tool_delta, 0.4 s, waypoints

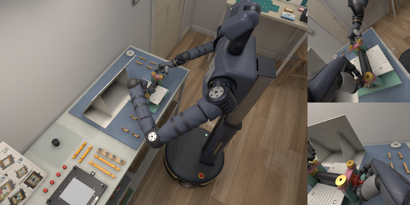R 72 1096 979, -39 65 -66, -86 -1 51, 16, tips 13 26 124, 14 70 125, 6 45 63, -10 43 56, -22 42 51. L -27 1050 806, -1 100 1, -33 1 -94, 0, tips 15 -35 125, 17 -52 124, 6 -44 74, -10 -40 66, -22 -39 59. Base. Camera 1194, 3 82 57, 100 -4 0

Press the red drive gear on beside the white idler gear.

R510501512496500504485t508542480i509458479m500500500r500500500l501499501 L500506520498502500501t501488497i500502500m500500498r500500498l501500498 B500500500
